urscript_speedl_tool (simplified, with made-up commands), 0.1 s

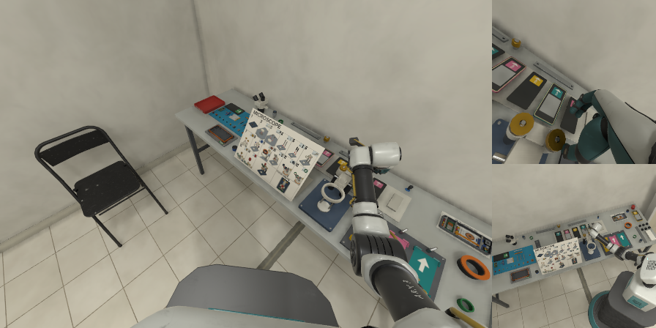R 501 598 462, 0 100 0, 78 0 63, 53, tips 12 12 124, 24 80 125, 7 80 125, -10 40 66, -22 39 59. Base. Camera 783, 0 76 65, 100 0 0

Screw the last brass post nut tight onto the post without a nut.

speedl(in_tool([0.028, -0.029, -0.001, 0.00, 0.00, 0.00]), a=5)
rq_move(119)
set_thumb([0.000, 0.000, 0.000])
set_index([0.000, 0.000, 0.000])
set_middle([0.000, 0.000, 0.000])
set_ring([0.000, 0.000, 0.000])
set_little([0.000, 0.000, 0.000])
set_base([0.000, 0.000, 0.00])
